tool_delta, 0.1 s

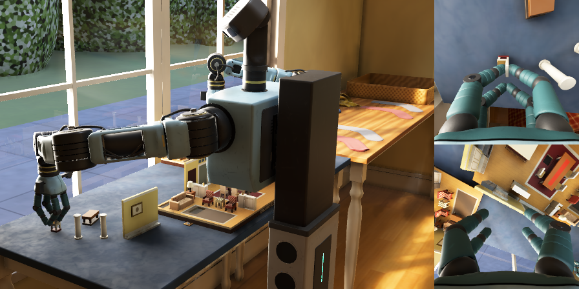R 0 471 1946, -1 100 0, -4 0 -100, 57, tips 19 -36 131, 19 37 131, -19 36 131, -19 -36 131. L -457 638 1497, 0 100 0, 90 0 -44, 0, tips 19 9 130, 19 -7 131, -19 -6 130, -19 6 130. Base. Camera 671, 0 27 96, 100 -1 0

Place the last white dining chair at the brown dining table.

R500500500500500500501t500500500i500500500m500500500r500500500 L500500469t500490496i500515492m500513493r500487493 B500500500
